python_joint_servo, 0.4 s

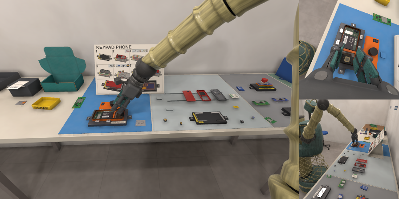R joints 149 20 21 114 12 -28 101, 696 -43 70, 15 56 -81, 97 -25 0, 37. Torso joints 424. Base. Camera 135 -25 470, 79 -24 -56, -29 -96 0
arm.servo_j([2.608, 0.342, 0.374, 1.996, 0.217, -0.485, 1.758])
arm.gripper.move(0.037)
torso.move(0.424)
base.move(0.000, 0.000, 0.000)

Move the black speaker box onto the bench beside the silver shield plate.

arm.servo_j([2.628, 0.435, 0.273, 1.984, 0.171, -0.554, 1.682])
arm.gripper.move(0.031)
